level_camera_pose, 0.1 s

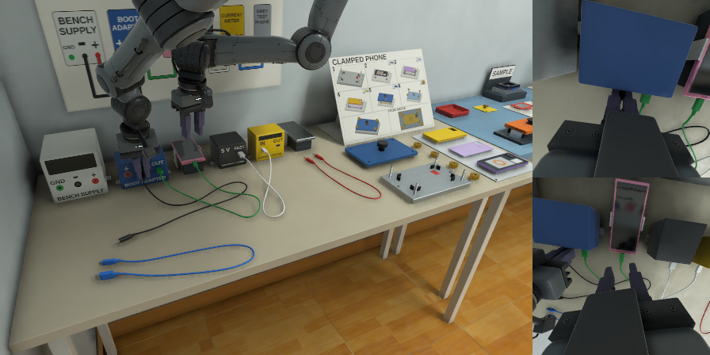R -196 395 887, -12 99 13, 73 0 68, 29. L -328 489 823, -10 98 19, 91 1 41, 10. Base. Camera 543, 1 52 85, 100 -1 0
R451599472488599513573500568029 L418622456490598519591501541010 B500500500

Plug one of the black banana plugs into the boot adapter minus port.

R451599471 L418622455491598519591500541029
